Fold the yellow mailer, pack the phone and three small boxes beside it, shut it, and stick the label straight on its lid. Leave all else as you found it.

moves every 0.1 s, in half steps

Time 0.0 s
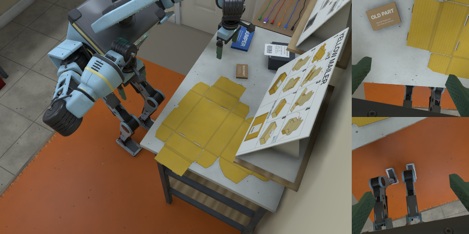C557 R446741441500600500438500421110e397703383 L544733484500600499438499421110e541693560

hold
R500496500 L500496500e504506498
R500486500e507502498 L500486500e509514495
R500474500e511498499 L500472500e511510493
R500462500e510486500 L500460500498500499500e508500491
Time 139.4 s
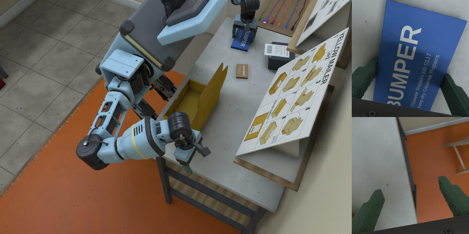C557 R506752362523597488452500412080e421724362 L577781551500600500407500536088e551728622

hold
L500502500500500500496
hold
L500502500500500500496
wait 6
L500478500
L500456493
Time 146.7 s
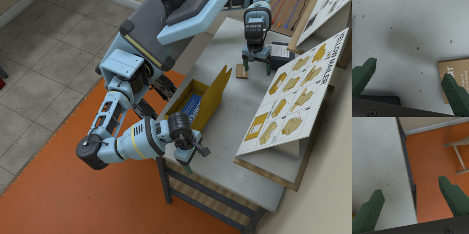C557 R506752362523597488452500412080e421724362 L586767479522596481421529554096e589729563

L612532475507500496500
L614530474506500499500e504504470
L613528472507500500500e504500459
L613524472507500505500e503502445
L601522472508500507500e500504436
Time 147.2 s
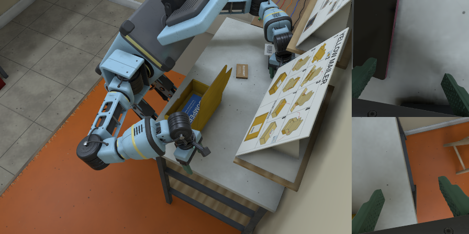C557 R506752362523597487452500412080e421725362 L616774472520597488421524556096e590730553

L564514482e499502454
L523506492e500496484
Le501500497
L500500500500500500500
hold
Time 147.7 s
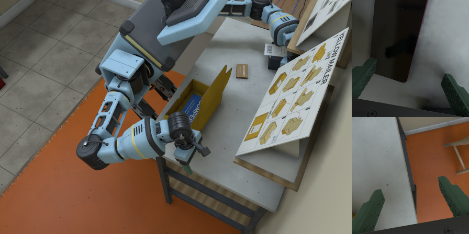C557 R506752362523597488452500412080e421725362 L624775470518598490420521557096e589730548

hold
L505504472505500509500
L510506446511500519500
L511506438512500521500
L509504447511500519500
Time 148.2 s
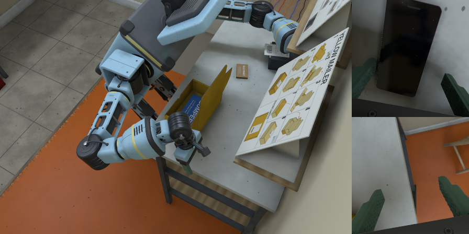C557 R506752362523597488452500412080e421725362 L626777461507600496419508558096e587730532

L505506460508500514500
L501518478504500507500
L501528495503500501496
L503522501
L502510499500500500496
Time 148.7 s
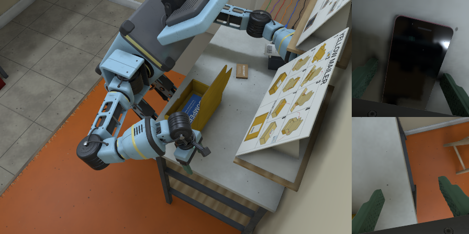C557 R506752362523597488452500412080e421725362 L626781456500600500419500558092e583731519

L500504500
L500504500500500500496
hold
L500504500500500500496
hold
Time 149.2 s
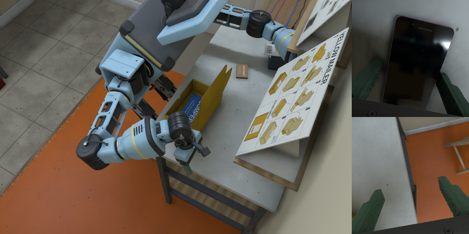C557 R506752362523597488452500412080e421725362 L626781456500600500419500558081e583731519

L500504500500498500496
hold
L500504500500500500496
hold
L500504500500500500496
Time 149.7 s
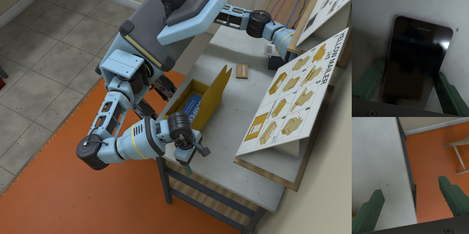C557 R506752362523597488452500412080e421725362 L626781456500600500418500557073e583731519

hold
L500504500500500500496
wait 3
L500486500
L497472502
L475472512
